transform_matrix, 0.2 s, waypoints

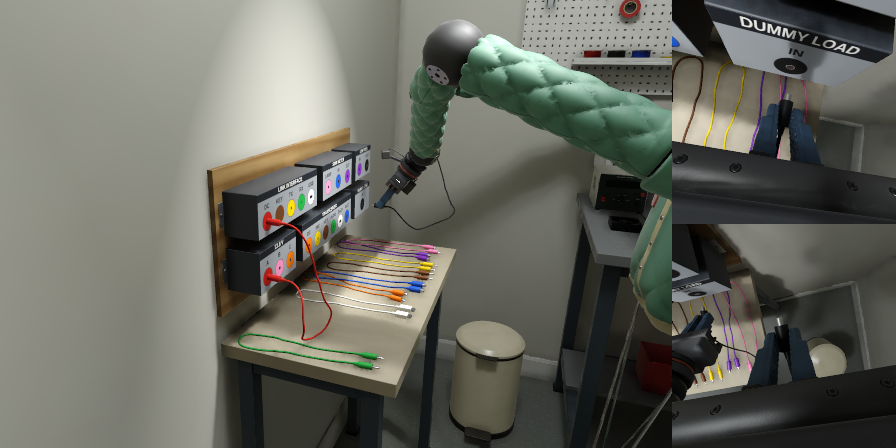R 752 -468 1090, 38 0 -93, 0 -100 0, 14. L 816 -284 928, 58 0 -81, 0 -100 0, 14. Base. Camera 424 1116 1321, 34 -89 -30, -93 -36 1
right matrix: 0.926 0.000 0.376 0.752 0.002 -1.000 -0.004 -0.468 0.376 0.004 -0.926 1.090; gripper: 0.014
left matrix: 0.812 -0.002 0.584 0.816 -0.004 -1.000 0.001 -0.284 0.584 -0.003 -0.812 0.928; gripper: 0.014
base: 0.000 0.000 0.000

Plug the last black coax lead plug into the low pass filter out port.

right matrix: 0.927 0.014 0.374 0.753 0.011 -1.000 0.010 -0.468 0.374 -0.005 -0.927 1.090; gripper: 0.000
left matrix: 0.807 -0.012 0.590 0.815 -0.012 -1.000 -0.003 -0.282 0.590 -0.004 -0.807 0.928; gripper: 0.000
